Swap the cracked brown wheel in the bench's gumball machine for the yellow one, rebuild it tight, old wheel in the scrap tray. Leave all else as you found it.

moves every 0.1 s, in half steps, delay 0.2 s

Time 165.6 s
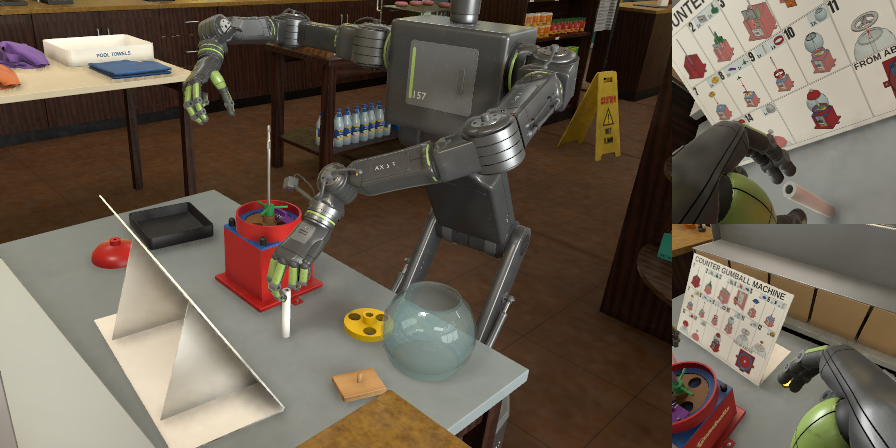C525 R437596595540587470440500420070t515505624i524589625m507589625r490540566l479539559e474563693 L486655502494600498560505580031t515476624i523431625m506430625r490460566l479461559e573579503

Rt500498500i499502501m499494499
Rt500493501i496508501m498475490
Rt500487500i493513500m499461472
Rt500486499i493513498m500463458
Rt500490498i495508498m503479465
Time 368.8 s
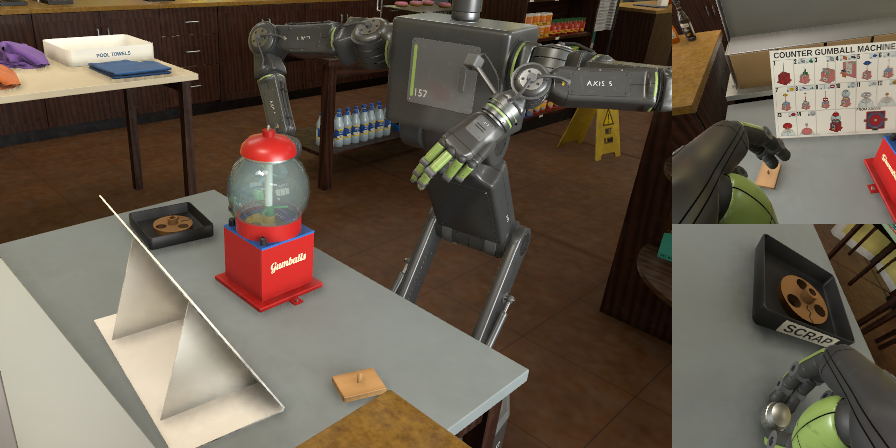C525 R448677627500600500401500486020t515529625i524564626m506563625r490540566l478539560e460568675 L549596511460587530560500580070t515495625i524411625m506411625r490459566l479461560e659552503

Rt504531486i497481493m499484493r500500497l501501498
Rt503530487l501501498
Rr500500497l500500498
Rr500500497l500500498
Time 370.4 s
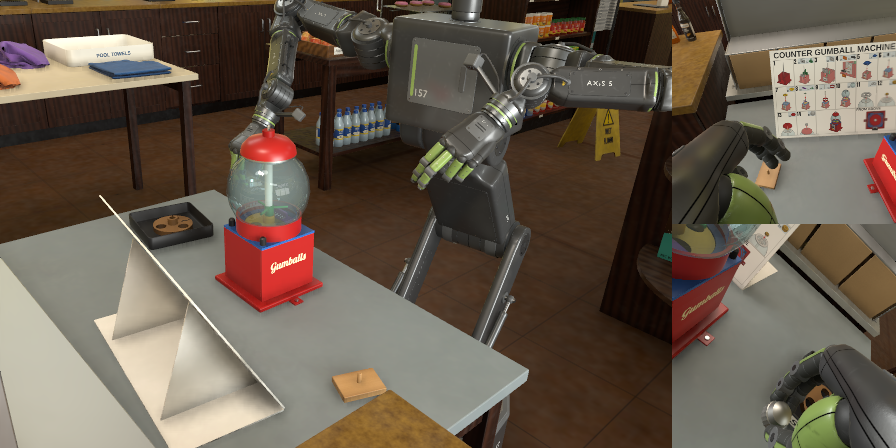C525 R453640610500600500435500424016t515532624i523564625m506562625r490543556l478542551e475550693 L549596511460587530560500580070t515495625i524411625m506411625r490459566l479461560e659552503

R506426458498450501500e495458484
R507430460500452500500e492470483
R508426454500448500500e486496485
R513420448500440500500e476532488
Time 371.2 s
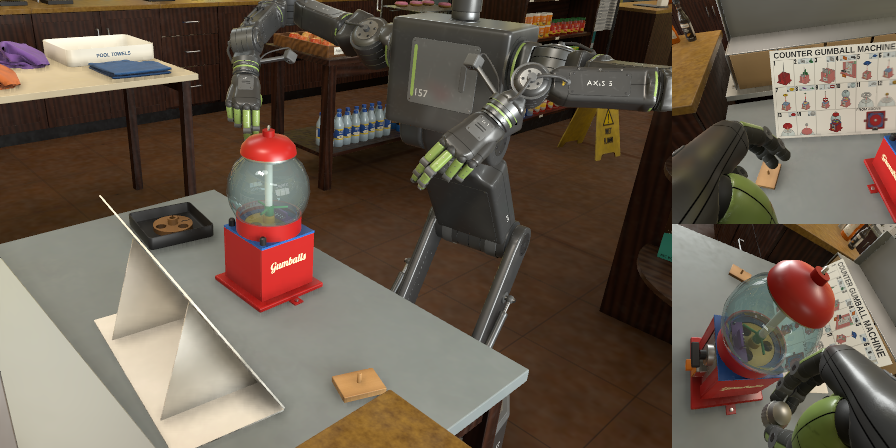C525 R458608591499600500509500400016t515532624i523564625m506562625r490543556l478542551e470546688 L549596511460587530560500580070t515495625i524411625m506411625r490459566l479461560e659552503

R524426415500428500500e429594338
R526428411500428500500e445556316
R528434404503426500500e465522304
R531444402501426502500e487494310
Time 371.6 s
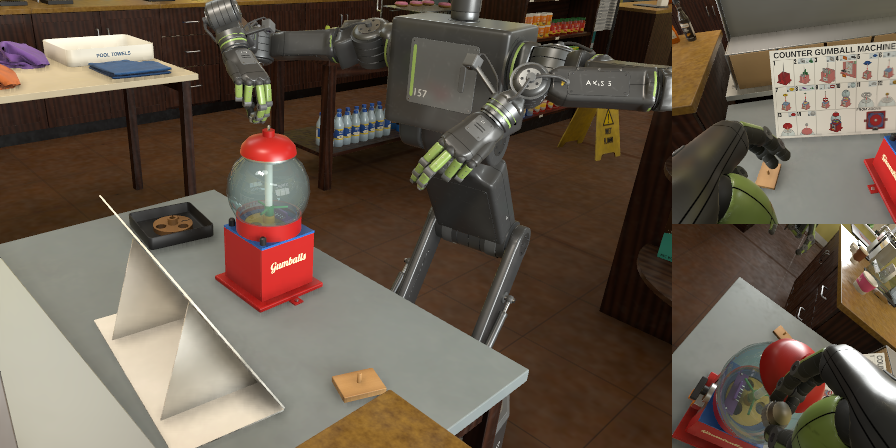C525 R463588572500600499566499425016t515532624i523564625m506562625r490543556l478542551e453569661 L549596511460587530560500580070t515495625i524411625m506411625r490459566l479461560e659552503

R530462407501432502500e504468345
R522498436501454502500e509474408
R512522469498476501500t502531486i498482493e506490461
R504520492
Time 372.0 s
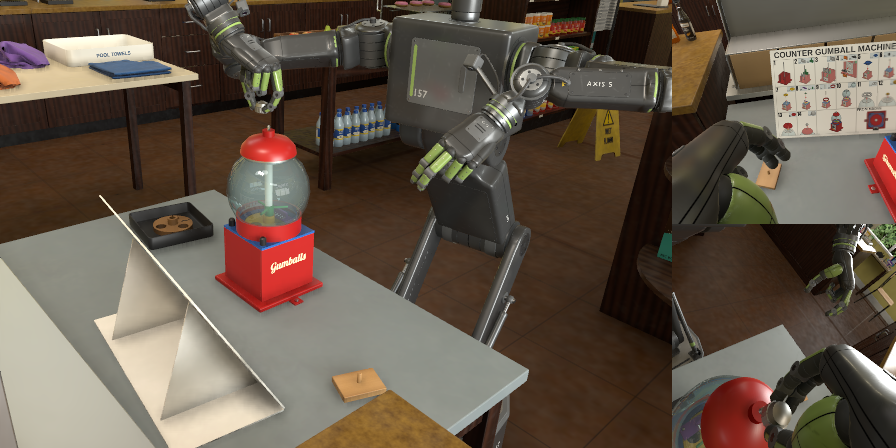C525 R469578551500600500595500468016t515532624i523564625m506562625r490543556l478542551e449569622 L549597510460587530560500580070t515495625i524411625m506411625r490459566l479461560e659552503

hold
hold
hold
hold
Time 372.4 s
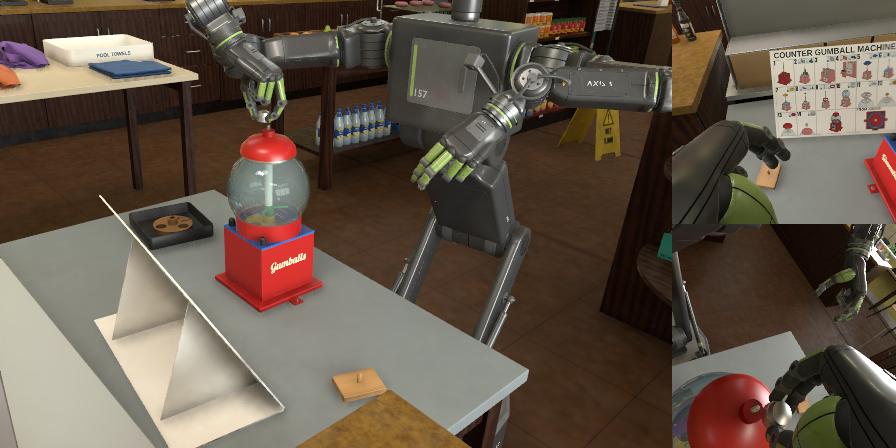C525 R470582549500600500597500475016t514532623i525563625m506562625r490543556l478542551e450568617 L549596511460587530560500580070t515495625i524411625m506411625r490459566l479461560e660552503

hold
R501498504
hold
Rt505530487m499485493
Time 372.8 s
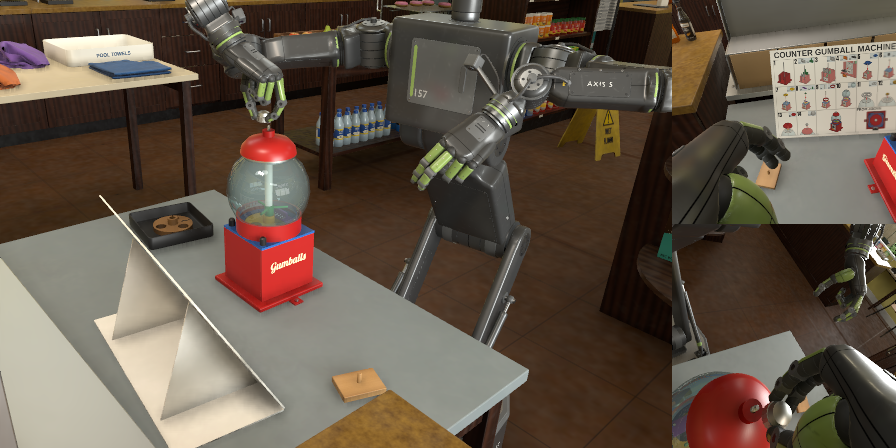C525 R470582548500600500597500474016t513532623i525563625m506562625r490543556l478542551e450568617 L549597511460587530560500580070t515495625i524411625m506411625r490459566l479461560e659552503

hold
hold
R511502514500500497500
R518506524498500494500
R513506520t506530487
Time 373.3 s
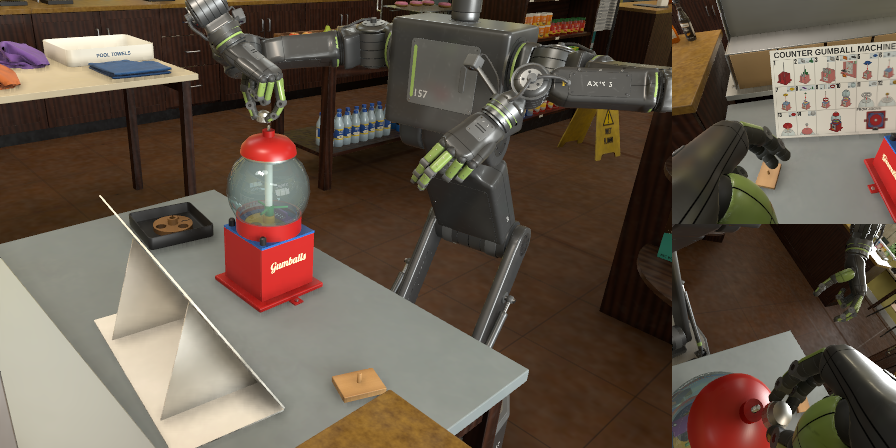C525 R470582549500600500597500474016t513532623i525563625m506562625r490543556l478542551e450568618 L549597511460587530560500580070t515495625i524411625m506411625r490459566l479461560e659552503

R504504509
R501502502
R500502500
R500502500
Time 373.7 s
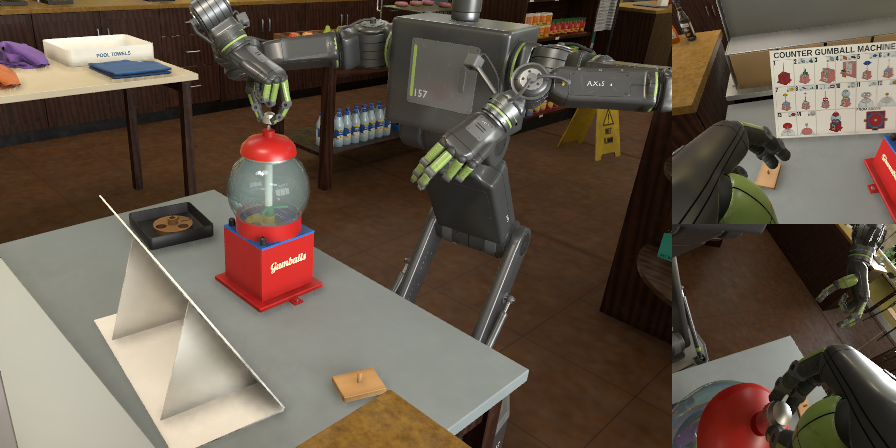C525 R472584552502600499597497474016t514532623i525563625m506562625r490543556l478542551e449570622 L549596511460587530560500580070t515495625i524411625m506411625r490459566l479461560e659552503

R501504502
R502504503
R502506503
R501508502
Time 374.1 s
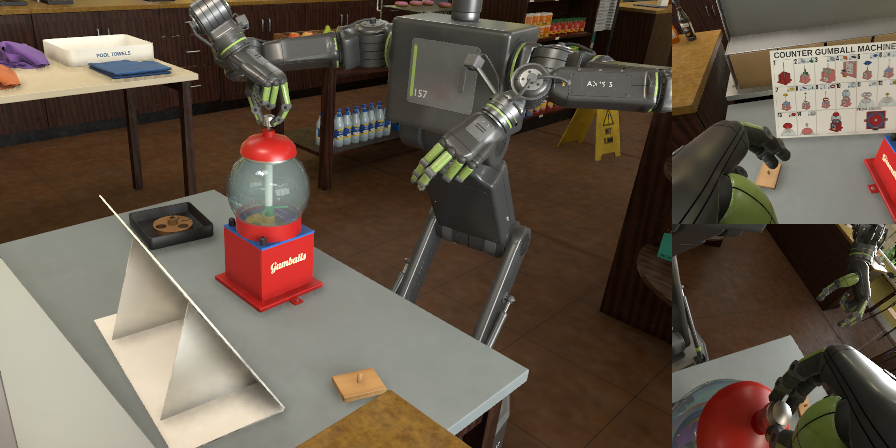C525 R472585552502600499597497474016t514532623i525563625m506562625r490543556l478542551e449570622 L549597511460587530560500580070t515495625i524411625m506411625r490459566l479461560e659552503

R501508502t506531486i496482493
hold
R502500503
hold
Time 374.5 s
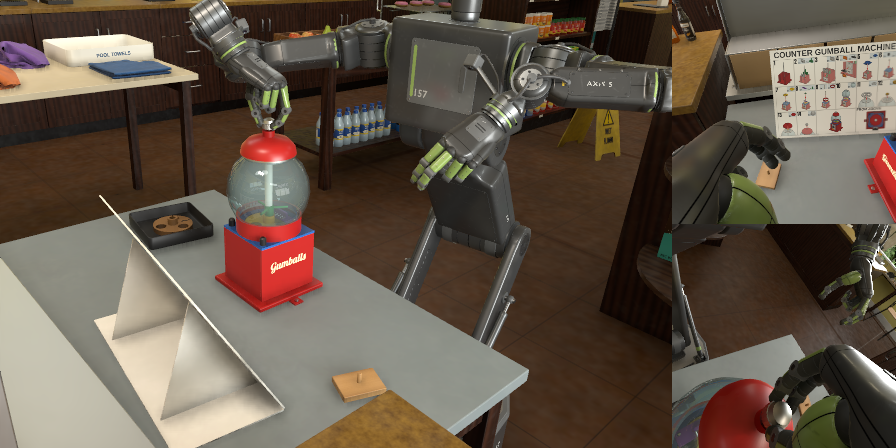C525 R472586552503600499597497474016t514532624i524563625m506562625r490543556l478542551e449571622 L549597511460587530560500580070t515495625i524411625m506411625r490459566l479461560e659552503

hold
R501500502502508499500
R502500503500516500500
R502500503500530500500
R501500504500546500500
R501500504500574500500
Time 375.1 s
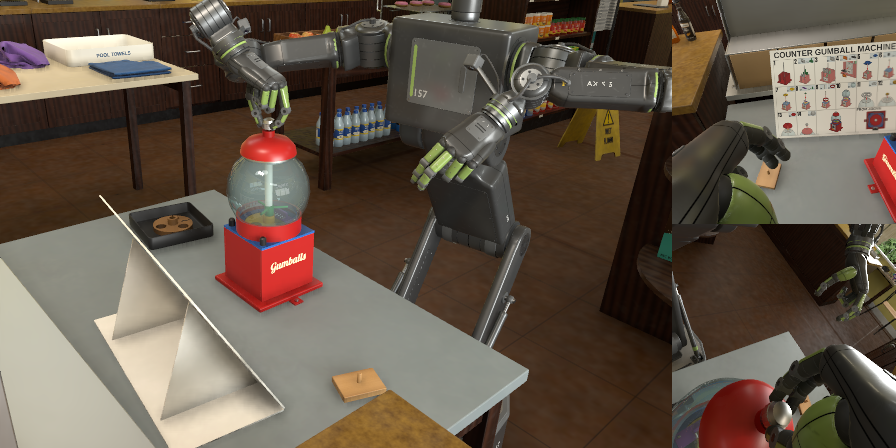C525 R472586552503600499595497469016t514532624i524563625m506562625r490543556l478542551e449571624 L549597511460587530560500580070t515495625i524411625m506411625r490459566l479461560e659552503

R502500506500600500500
R502500506500608500500
R503500508500604500500
R505502506500602500500e502480539
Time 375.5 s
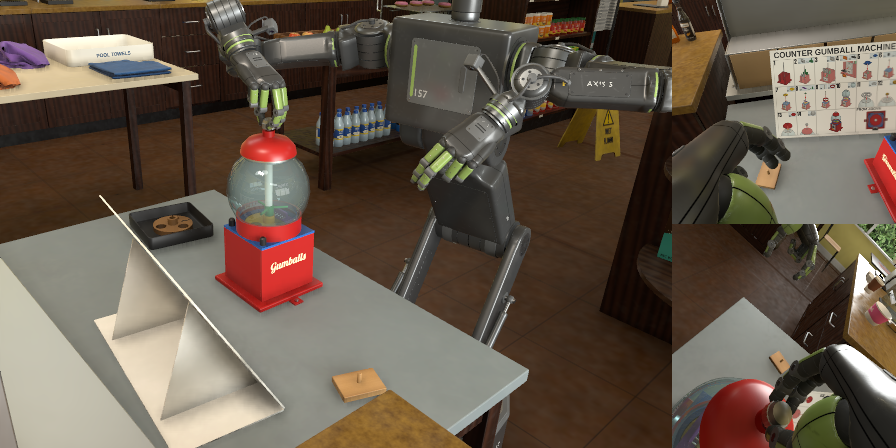C525 R472586552501600498566498425016t514532623i524563625m506562625r490543556l478542551e449571637 L549597511460587530560500580070t515495625i524411625m506411625r490459566l479461560e659552503

R506502505500600500500t507530487
R506502505500602500500
R506502505501606502500
R505502504501608502500
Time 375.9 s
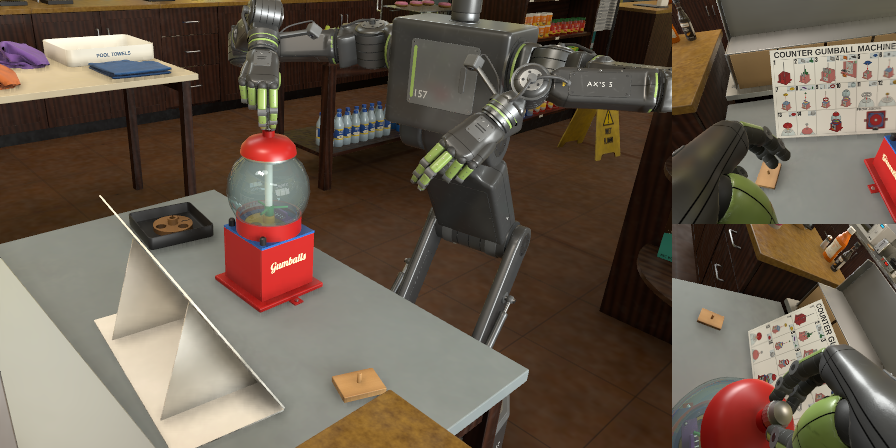C525 R472587552500600498504498400016t514532623i524563625m505562625r490543556l478542551e449567645 L549597511460587530560500580070t515495625i524411625m506411625r490459566l479461560e659552503

R505502504502612499500e503476390
R505502504502608499500e506438401 Le500496500
R505504504503594500500e512396426
R504504505503582500500e522378443
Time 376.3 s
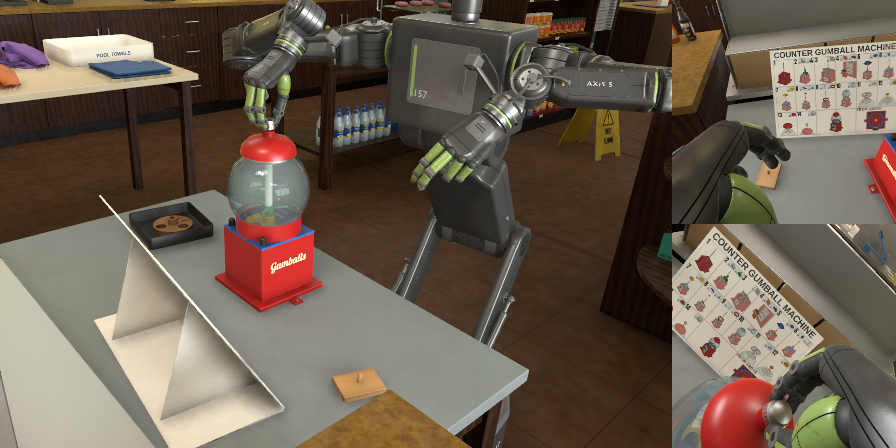C525 R472586552498600498431497427016t515533623i525564625m505562625r490543556l478542551e448565628 L549597511460587530560500580070t515495625i524411625m506410625r490459566l479461560e659552503

R502504503503586500500e534382442
R501504504503602500500e547392432
R500504503503614500500e558398431
R500502503503616500500i496480492m500487494e568406437
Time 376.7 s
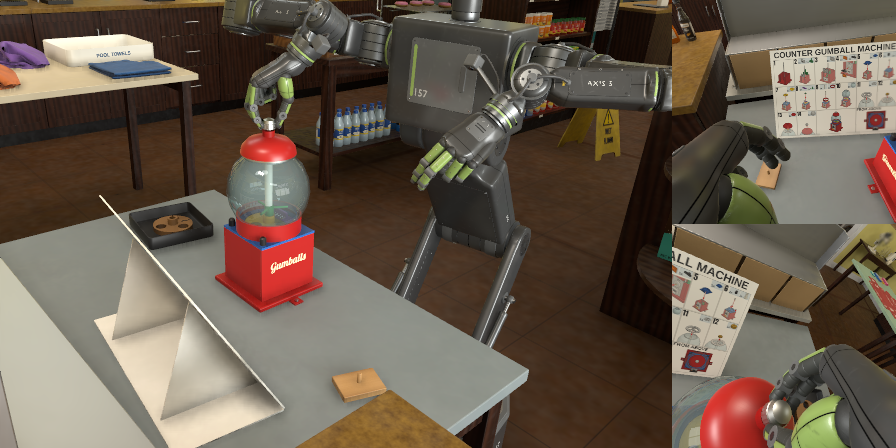C525 R473586552497600499401497487016t516532623i525564625m506562624r490543556l478542551e452541614 L549597511460587530560500580070t515495625i524411625m506411625r490459566l479461560e659551503

R497502502502610499500e569420448
R495502504500596500500e562438459
R496500505500584500500t502531487m500487495e550458467
R495500504500564500500e542468473
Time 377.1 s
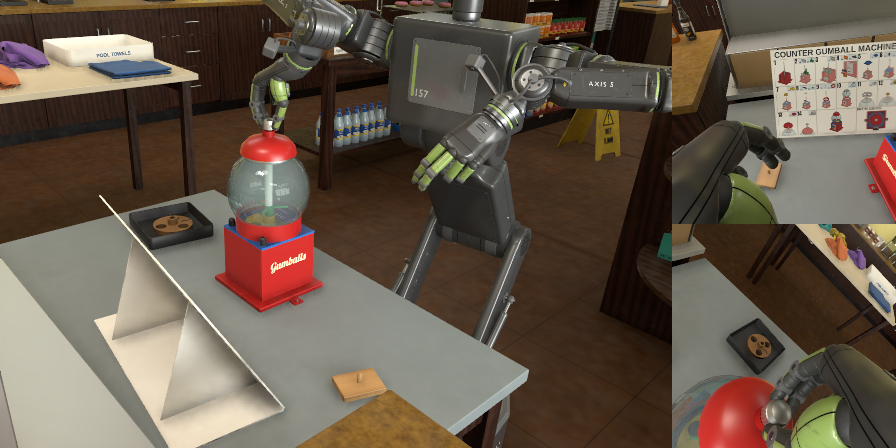C525 R473586552498600502423497563016t517532624i524564625m506561624r490543556l478542551e466521601 L550597510460586530560500580070t515495625i524411625m506411625r490459566l479461560e659551503

R495500504500534500500
R496500505
Rt505532486i498482493
hold
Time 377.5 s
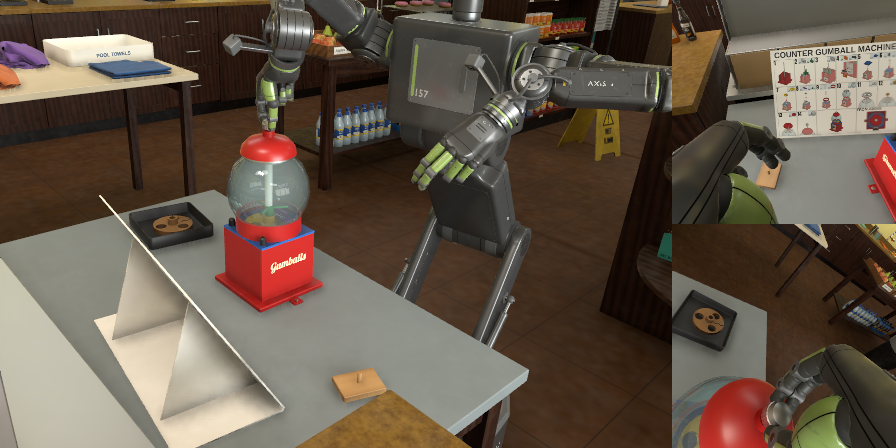C525 R473587551499600503467497594016t515531624i523563625m506561625r490543556l478542551e474514596 L549596510460586530560500580070t515495625i524411625m506410625r490459566l479461560e659551503

R496502505500498500500t502519494i498490497m499493497
R496502505500494500500t500502500i499500500m500499500
R496500505500488500500t500498500i499502500m500502500
R496500505500476500500t500496500i499504500m501504500e506490505
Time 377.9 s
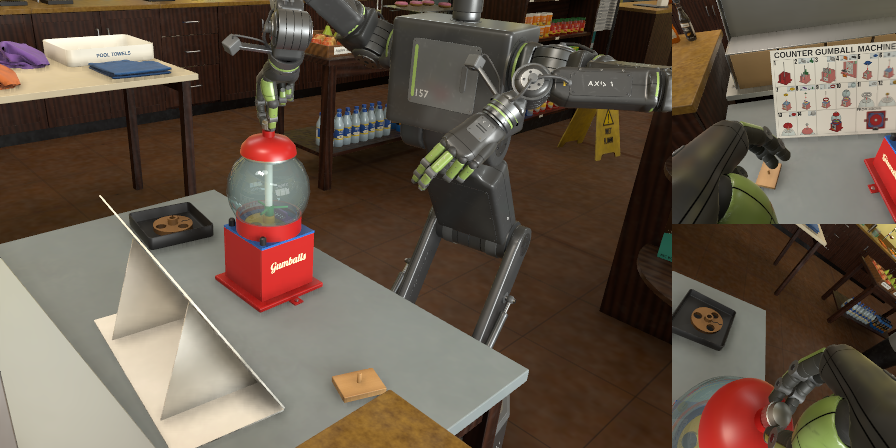C525 R473587551499600503466497594017t515530624i524563625m506561625r490543556l478542551e474514596 L550597511460586530560500580070t515495625i524411625m506411625r490459566l479461560e659551503

R499500506497450500500i499504500m500505500
R500498507497416500500i500502500m500503500
R502496506497392500500i500499500
R501496504498384497500t500500499e476486568
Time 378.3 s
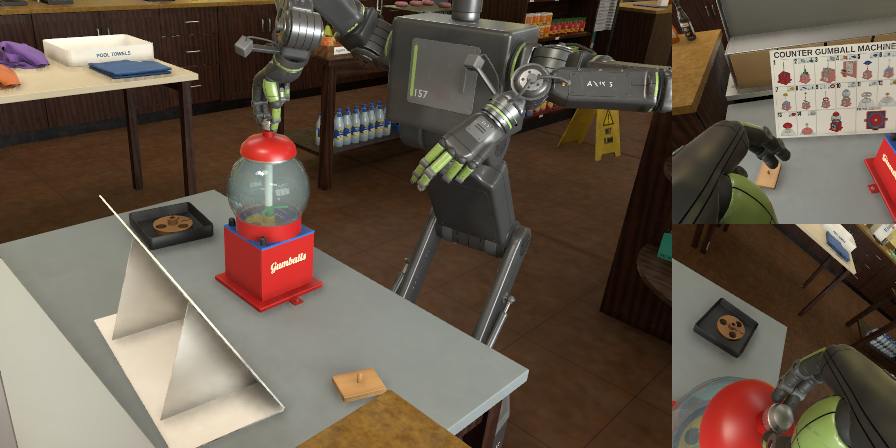C525 R473587552499600502441498581026t515525624i523567625m506566625r490543556l478542551e475512599 L549597510460587530560500580070t515495625i524411625m506411625r490459566l479461560e659551503

R500498503498382497500e453514580
R500498503499384498500t500499500i500501500m500501500r500499502l500499501
R500500503499384498500
R503498500497384500500m500501500l500499501
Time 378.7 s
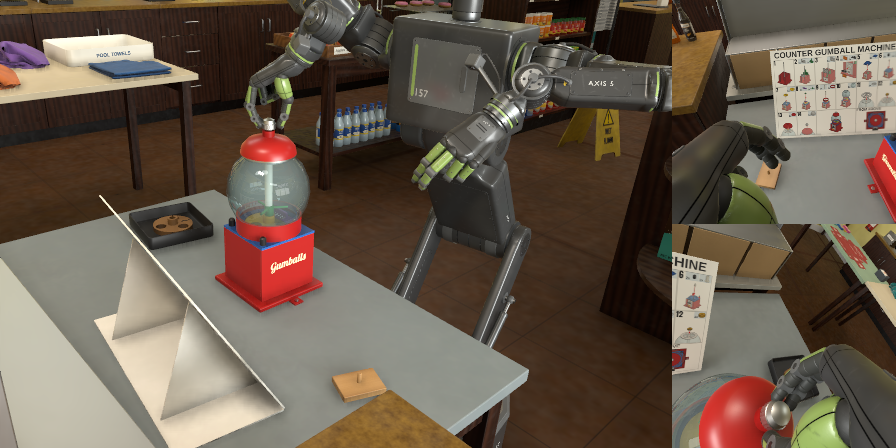C525 R473587552500600500400500507026t515526624i523566625m506566625r490543556l478542551e468511613 L550596511460586530560500580070t515495625i524411625m506411625r490459566l479461560e659551503

R504498502497388500500m500501500r500500502l500500501e460558610
R502498503497394500500l501500501
R501498502497402500500i500499500l501500501e478560584
R501498502497410500500t500501500r500499501l501500502
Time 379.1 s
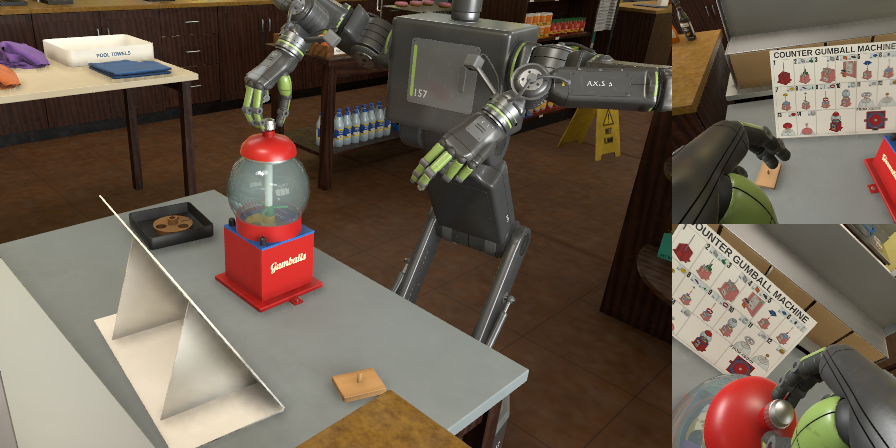C525 R472587552500600501422500437028t515525624i524567625m506567625r490542558l478541552e458521636 L549597511460587530560500580070t515495625i524411625m506411625r490459566l479461560e659551503

R500496500497418500500r500499501
R497496500497420500500m500499500r500499501e485556524
R498498501498420501500l500499501e481566504
R497500502500418503500i500501500r500500502l500499502e480564490
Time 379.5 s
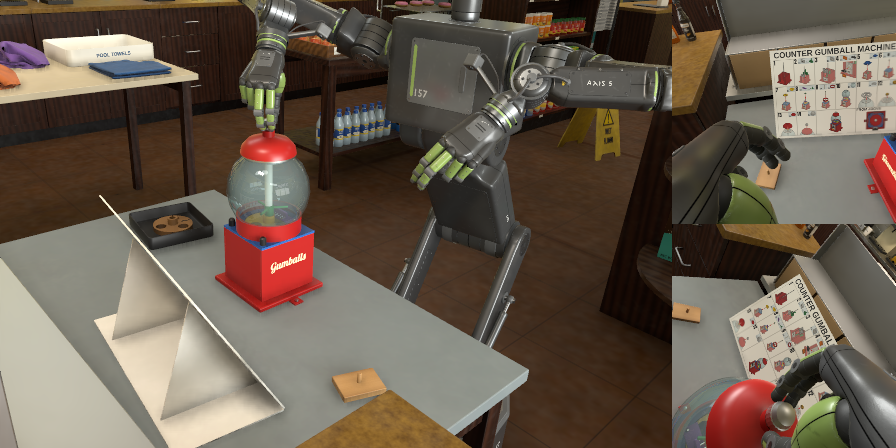C525 R472587552500600500480501402028t515525624i524567625m506568625r490542560l478541554e454533650 L549596511460587530560500580070t515495625i524411625m506411625r490459566l479461560e659551503

R497500502500414503500l501498503e481560472
R498500501498406501500r500500502e484548452
R501500502498396501500r500500502l501499502
R503498500498388501500r500500502l500500502
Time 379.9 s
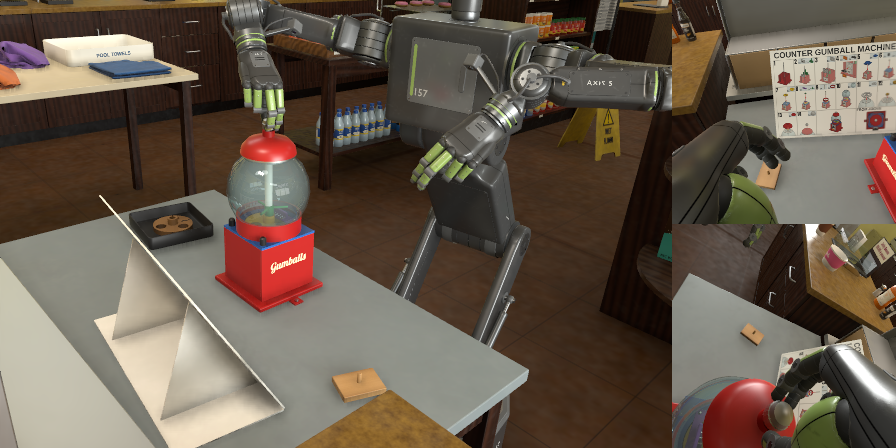C525 R472586552500600501541501409027t515525624i524567625m506567625r490541561l478539556e450546647 L549596511460587530560500580070t515495625i524411625m506411625r490459566l479461560e659551503

R503496500498396501500r500500502
R503498500500438500500
R501498502500478500500r500499501l500501501
R501498504r500499501
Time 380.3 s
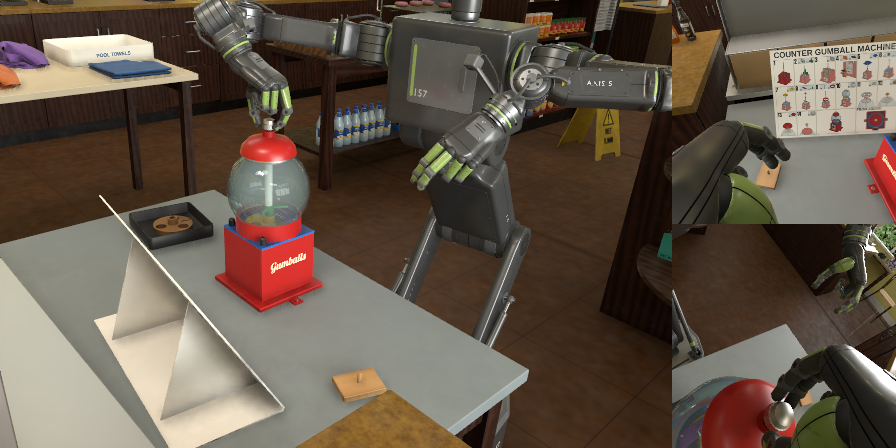C525 R472586552500600500596500471027t515525624i524568625m506567625r490541564l479539558e448551631 L549597511460587530560500580070t515495625i524411625m506411625r490459566l479461560e659551503

hold
Rr500500501
Rm500499500r500500501
R501498502500502500500t500504500i500496500m500495500
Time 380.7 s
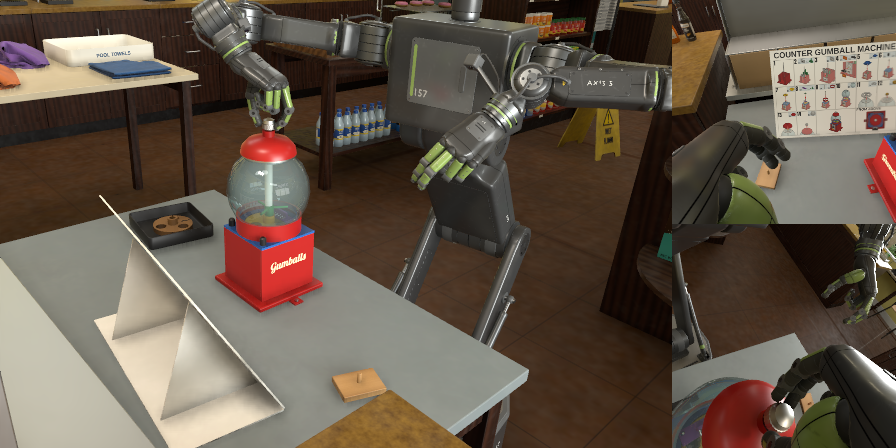C525 R472586552500600500597500475027t515525624i524568625m506567625r490540565l478539559e448551629 L549596511460587530560500580070t515495625i524411625m506411625r490459566l479461560e659551503

R501498502500504500500
R501498502500508500500t500504500m500495500
R500498503500510500500t500501500i500496500m500500499
R500498503500518500500i500501500m500499499
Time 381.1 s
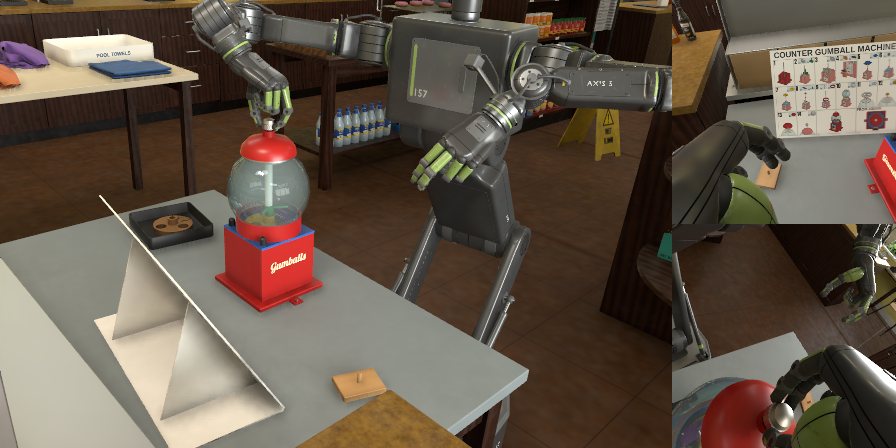C525 R472586552500600500596500473022t515528624i524565625m506565626r490540566l478539559e448551629 L549597511460587530560500580070t515495625i524411625m506411625r490459566l479461560e659551503

R500500503500530500500t501512497i499496499m500493497r500500498l500500499
R500500503500556500500t502521493i498491497m499488496r500500497l501500497e501490552
R500498503501588502500t502519494
R502496503500602500500t503519494i499491497r500500497
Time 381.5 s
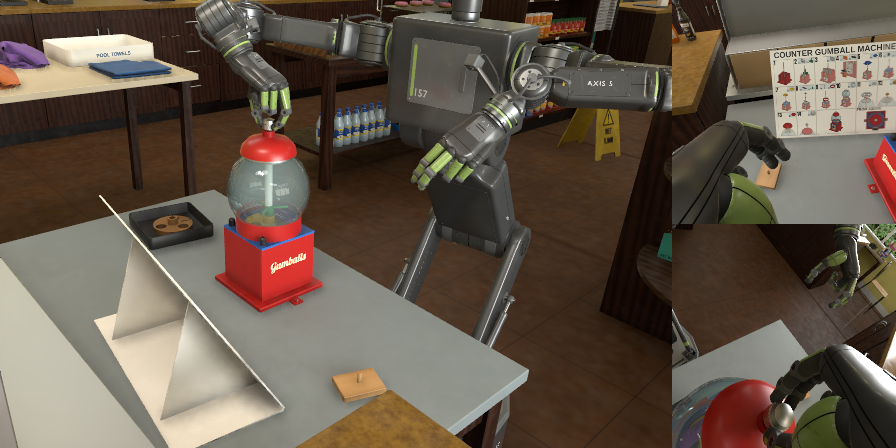C525 R472587552500600500592500460021t515529624i524564625m506564625r490540566l478539559e448551633 L549597511460587530560500580070t515495625i524411625m506411625r490459566l479461560e659551503

R502498503497596500500t503521493i499489497m500487495r500500497l501500498e510486560
R502498503499590498500t504525491i498487496m500486494l500500498
R502496503500588500500r500500497l500500498
R502498503503588500500l500500498
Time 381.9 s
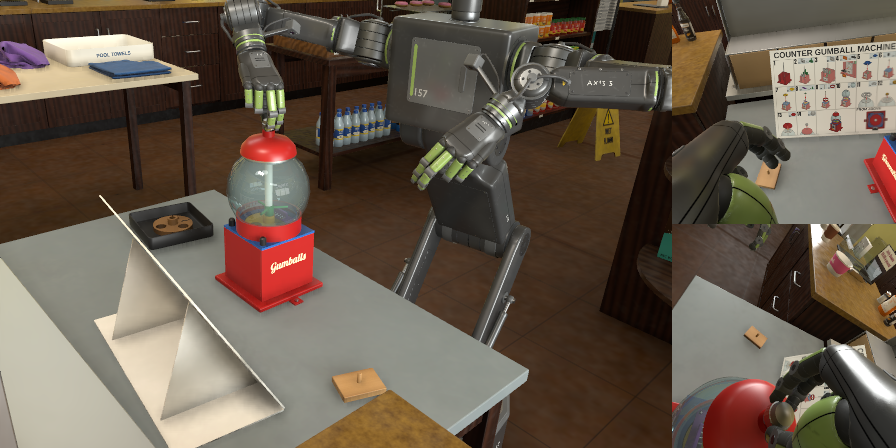C525 R472587552500600500538500407017t514531624i524563625m506564625r490540561l479540556e450548647 L549596511460587530560500580070t515495625i524411625m506410625r490459566l479461560e659551503

R502498503503588500500t505524490m499485493r500501497l500501498
R502498503503590500500e500466467
R502500503503594500500e503450448
R502500503503600500500t505524491i498487495r499501498l500501498
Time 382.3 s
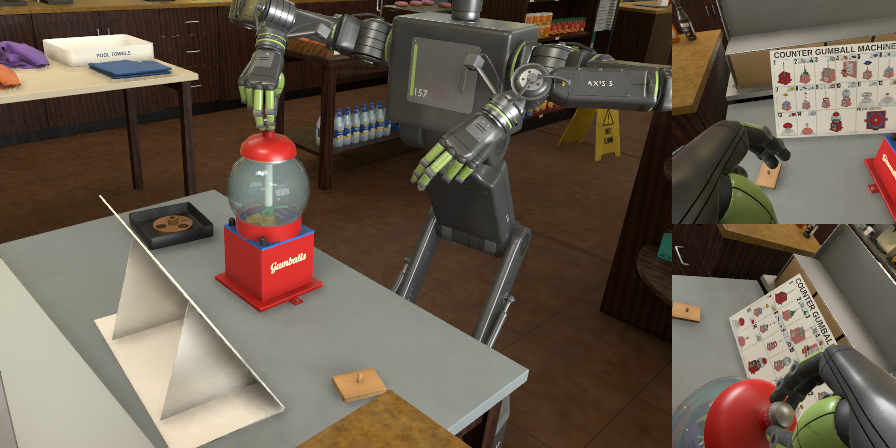C525 R472587552501600500472501404017t514532624i524563625m505564625r490541558l479540553e450545649 L549597511460587530560500580070t515495625i524411625m506411625r490459566l479461560e659551503

R501500504504608502500e511446402
R499500506504614502500
R499498506504616502500m500487495r500502499e529454386
R499498506504616502500t502521492i498488496m501489496e548436394
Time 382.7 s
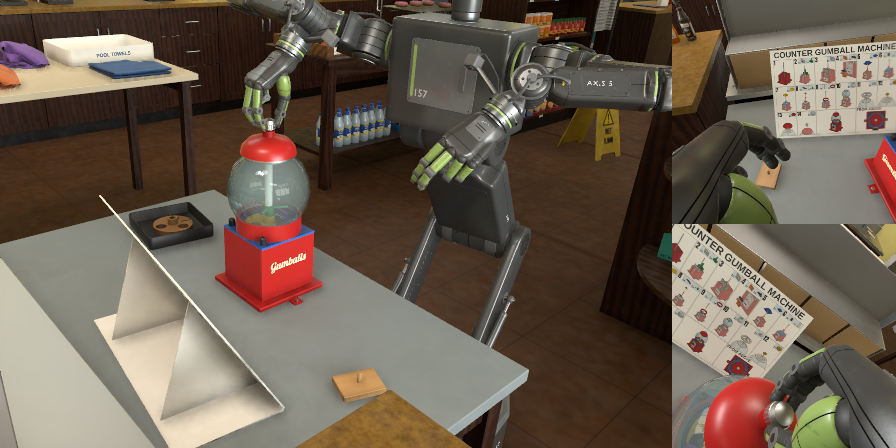C525 R472587552501600499413500451017t515532624i524563625m505562625r490542556l478541551e452534634 L549596511460587530560500580070t515495625i524411625m506410625r490459566l479461560e659551503

R499498506503616500500e563424408
R498498507503618500500e561440422
R496498505501616502500t502525491i497487496m499488495e552464433
R496498505501600502500t502526490e534486449
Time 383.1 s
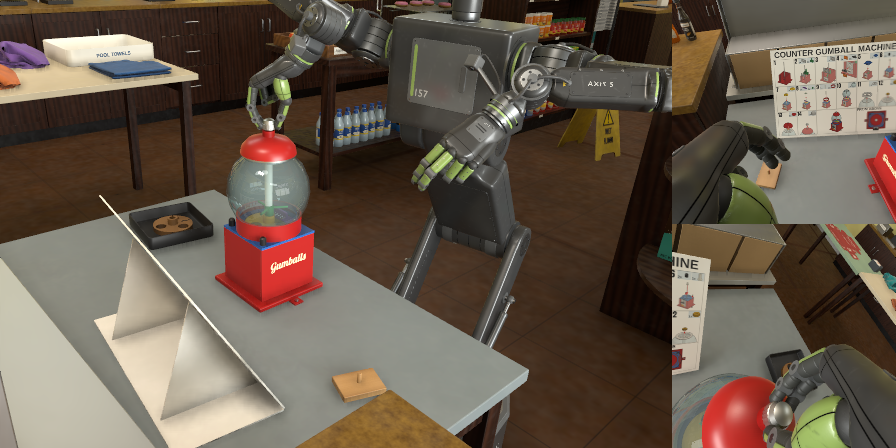C525 R473587552500600500406500534017t516531624i524563625m507562625r490543556l478541551e461521612 L549597510460587530560500580070t515495625i524411625m506411625r490459566l479461560e659551503

R496496505500580500500m499489495e526488465
R498498507499568498500e524488475
R498498507500556500500e532480479
R498496507500530500500
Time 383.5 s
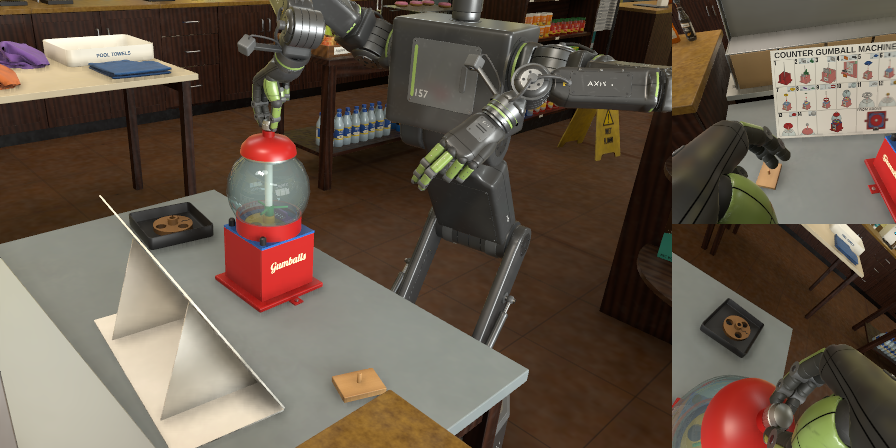C525 R473587551500600501444499583017t515530624i523562625m506561625r490543556l478541551e470516601 L549597510460586530560500580070t515495625i524411625m506410625r490459566l479461560e659551503

hold
hold
R498496507499496498500t503523492i499491497m500491496
R498496507499490498500t501510498i500496499m500496499
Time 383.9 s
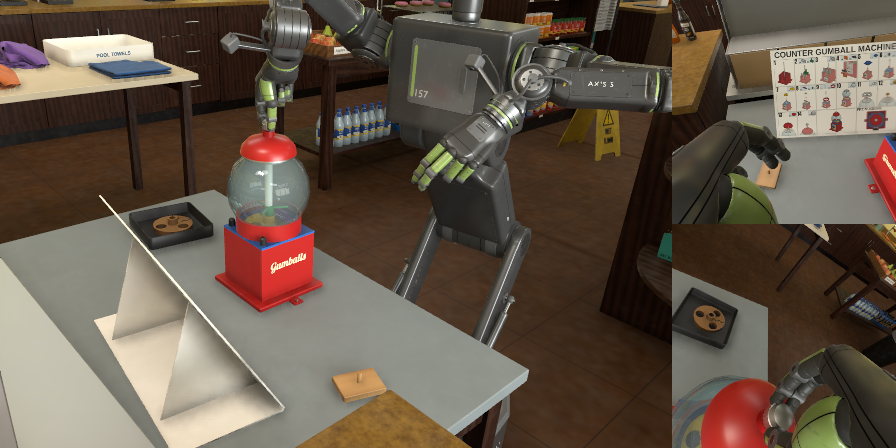C525 R473587551499600501468499595017t514530624i523561625m506561625r490543556l478541551e474513598 L549597510460586530560500580070t515495625i524411625m506411625r490459566l479461560e659551503

R498496507500478500500t500499500i500501500m500501500
R499498506500460500500t500498500i499503500m500503500e503490508
R498498504499428498500t500497499i499505500m500505500
R500500503499398498500t499499499i500504500
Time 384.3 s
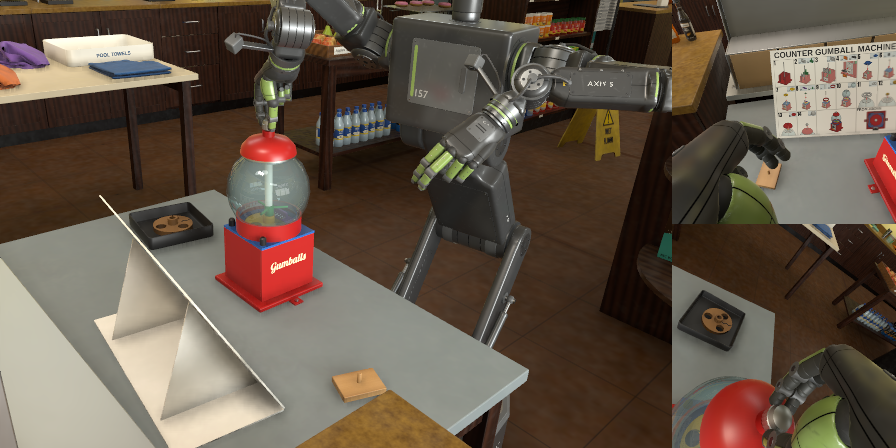C525 R473587552500600501458499591021t515526625i523562625m505561625r490543556l478541551e474512599 L549597511460586530560500580070t515495625i524411625m506411625r490459566l479461560e659551503

R502500503499382498500i500502500e482486559
R502500503499380498500e462504573
R502498503497382500500m500501500r500499501l500499501
R501500502497384500500i501501500r500499502l501498503
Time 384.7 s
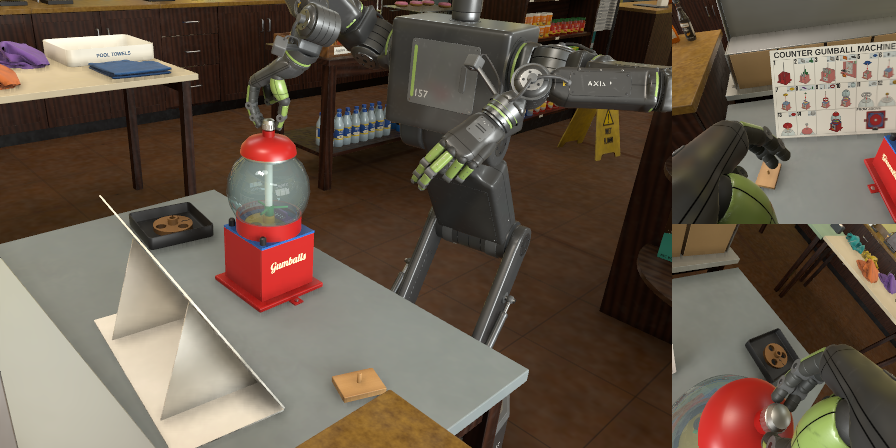C525 R472587552500600501407500537027t515525624i523566625m505566625r490543556l478541551e472509607 L549597511460586530560500580070t515495625i524411625m506411625r490459566l479461560e659551503

R503498500499384498500m501501500r500498506l501498505
R504498502499384498500e443578610
R502498503497392500500r500499504l500500503
R500498503496400501500t500501501
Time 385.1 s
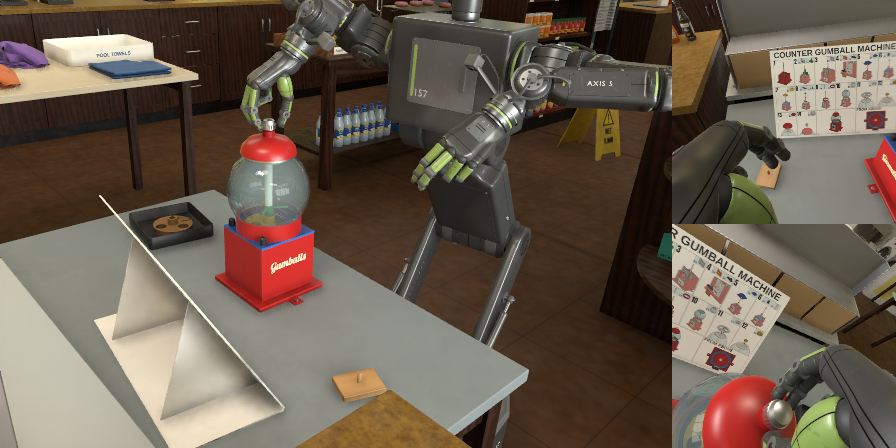C525 R472587552500600501407501462027t515525624i524567625m506567625r490542558l479539554e461516627 L549597511460587530560500580070t515495625i524411625m506411625r490459566l479461560e659551503

R501498502496406501500
R501498502497412500500
R500498500497416500500m499500500
R500498500498418501500e490542513
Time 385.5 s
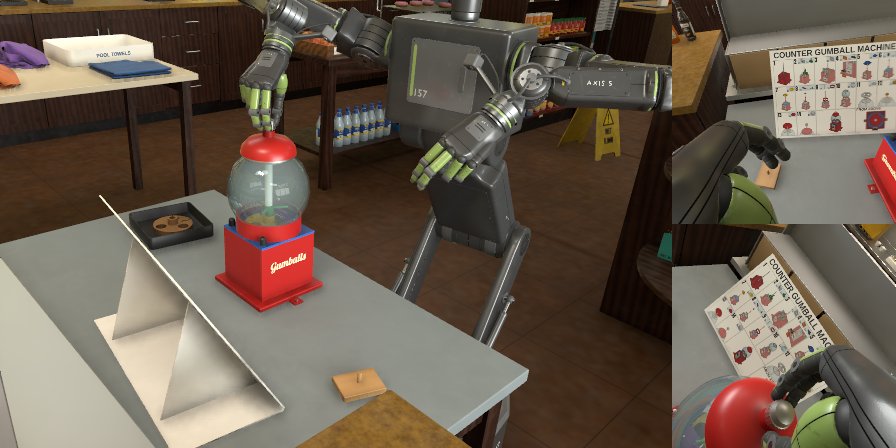C525 R472587552500600500460500408028t515525624i524568625m506568625r490541562l478539557e454532647 L549596511460587530560500580070t515495625i524411625m506411625r490459566l479461560e659551503

R498498501498418501500e485550494
R498498501498416501500r500500502l500500502e482558476
R497498502500408503500m501500500e482556456
R500500503500400503500r500500502
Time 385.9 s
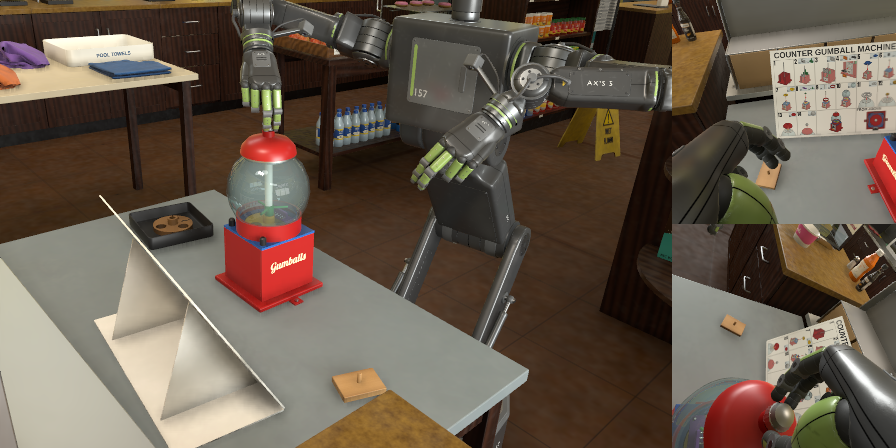C525 R472587552500600501529500404027t515526625i524567625m505568625r490541562l478539557e451542650 L549596511460587530560500580070t515495625i524411625m506411625r490459566l479461560e659551503

R501500502498392501500r500500502l501500501
R503498500500390500500
R503498500500422500500r500499501
R503498500500468500500
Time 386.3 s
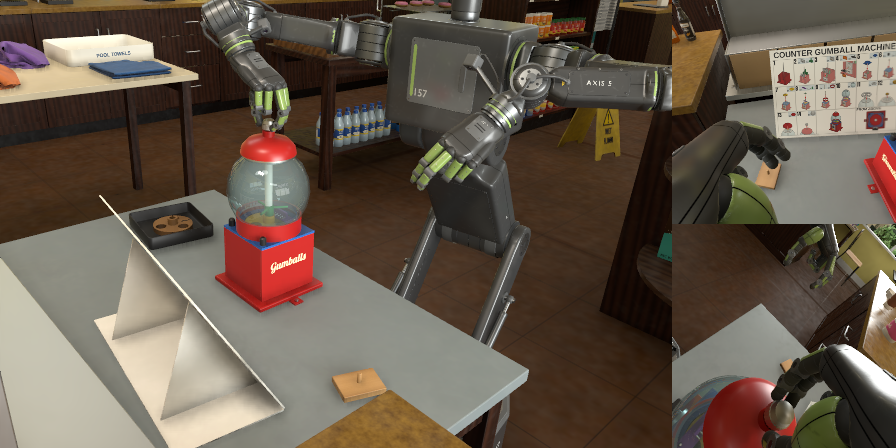C525 R472587552500600500588500452027t515526625i524567625m506568625r490541565l479539559e448550638 L549597511460587530560500580070t515495625i524411625m506411625r490459566l479461560e659551503

Rl500500501
hold
hold
Ri500500501
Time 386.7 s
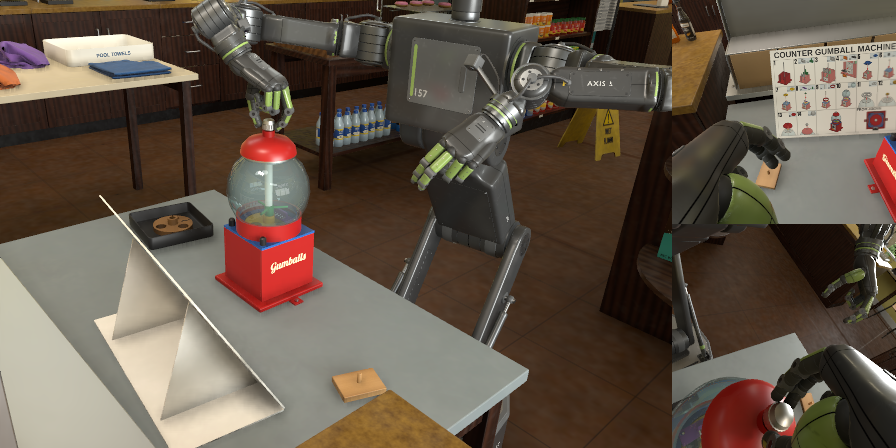C525 R472587552500600500597500475027t515526625i524567625m506568625r490540566l479539559e448551629 L549597511460587530560500580070t515495625i524411625m506410625r490459566l479461560e659551503

hold
hold
hold
R501498502498502501500t500505500i500495500m500496500
R501498502498504501500t500506500i500493500m500495500
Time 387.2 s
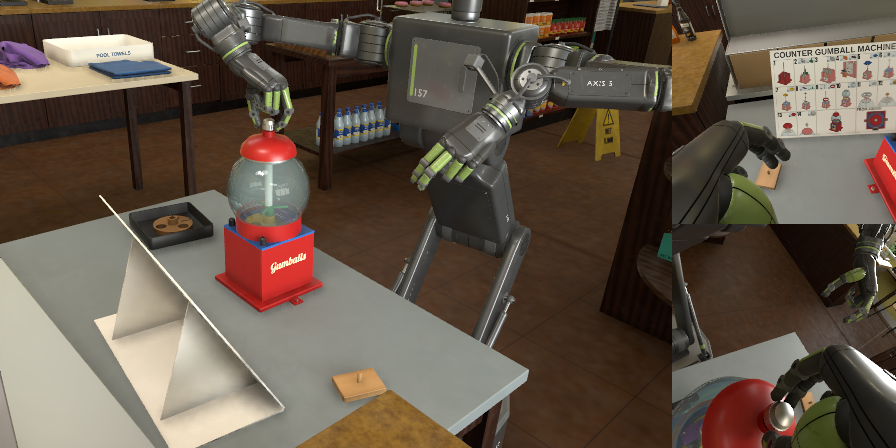C525 R472587552500600501597500474027t515526625i524567626m506568625r490540566l479539560e448551628 L549597511460587530560500580070t515495625i524411625m506411625r490459566l479461560e659551503

R501498502500508500500t500506500m500495500
R500498503500514500500t500502499i500498499m500499499e500494510
R500498503500524500500t501512496i499494497m500495497r500501499l500500499
R500498503500538500500t503522492i498489496m499490496r500500497l500500497
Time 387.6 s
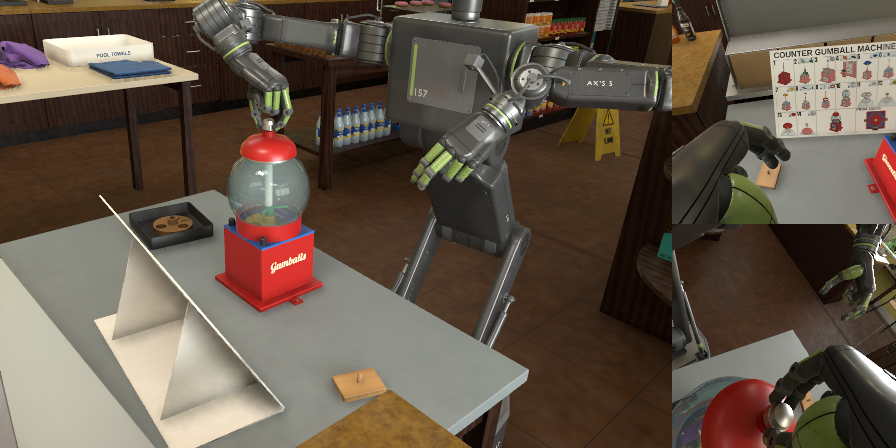C525 R472587552500600500596500472020t515529625i524563626m507565626r490540566l479539560e448551629 L549597511460587530560500580070t515495625i524411625m506411625r490459566l479461560e659551503

R500498503500568500500t504528489i497485495m499487494l501500497
R501498502500596500500r500500497e505490574
R501496502499600498500i497485495m499487495r500500497l501501498e510480573
R501496502499594498500l501500498
